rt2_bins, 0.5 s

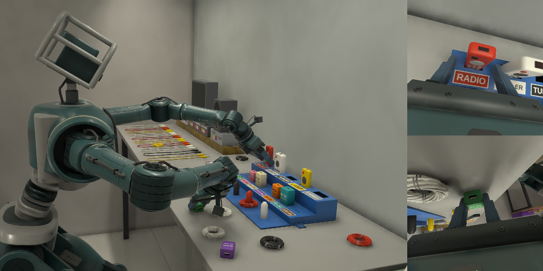R 380 -186 14, -15 69 -71, -98 -21 0, 29. L 721 25 84, 68 -1 -73, -1 -100 1, 71. Base. Camera 16 -1301 463, 32 93 -19, 95 -32 2

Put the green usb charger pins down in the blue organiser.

0 141 139 165 87 120 166 255 91 176 149 129 133 164 90 128 128 128
